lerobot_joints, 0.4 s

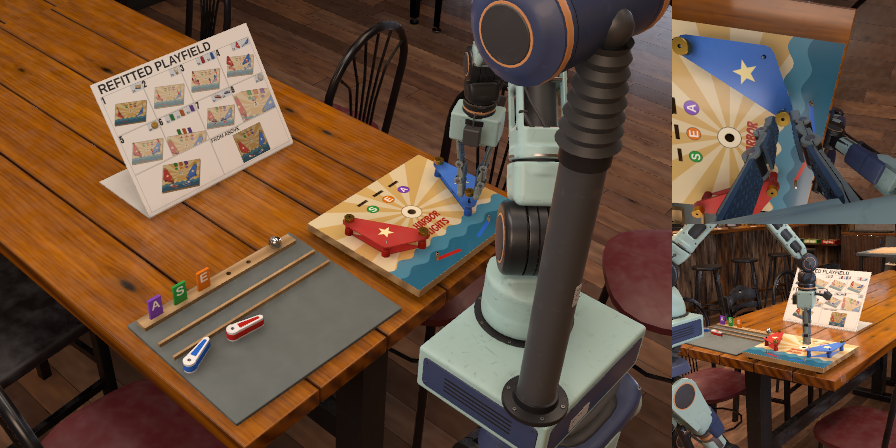R joints 48 38 4 103 -3 40 -155, 383 -350 105, 0 0 -100, -92 -39 0, 19. Torso joints 365. Base. Camera -446 907 1154, 55 -57 -61, -72 -69 0
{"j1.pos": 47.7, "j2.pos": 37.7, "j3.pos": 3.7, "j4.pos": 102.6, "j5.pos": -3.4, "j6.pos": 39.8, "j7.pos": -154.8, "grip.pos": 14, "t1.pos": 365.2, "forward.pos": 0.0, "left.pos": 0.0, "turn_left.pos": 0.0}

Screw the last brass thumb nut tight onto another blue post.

{"j1.pos": 47.8, "j2.pos": 38.2, "j3.pos": 3.7, "j4.pos": 102.3, "j5.pos": -3.4, "j6.pos": 39.5, "j7.pos": -154.8, "grip.pos": 10, "t1.pos": 365.2, "forward.pos": -0.1, "left.pos": 0.1, "turn_left.pos": 0.0}
